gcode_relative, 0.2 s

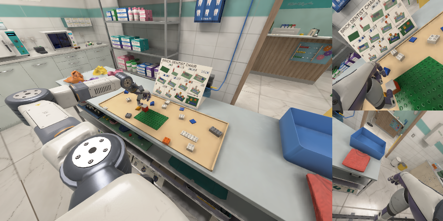R 351 -486 308, 0 0 -100, 100 0 0, 96, tips 15 -12 123, 21 106 124, 4 106 125, -13 107 122, -28 104 102. L 375 636 80, 0 -3 -100, -96 -28 1, 24, tips 16 -20 106, 16 -74 107, 6 -44 70, -10 -41 61, -21 -40 57. Base. Head 52 39. Camera 103 67 519, 48 61 -63, 78 -62 0

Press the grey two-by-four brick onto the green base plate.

T2 G91 G1 X4.0 Y-7.6 Z7.2 A0.0 B0.0 C0.0 S23.8
T2 M100 (middle) 0.0 0.0 1.4
T2 M100 (ring) 0.1 0.0 1.3
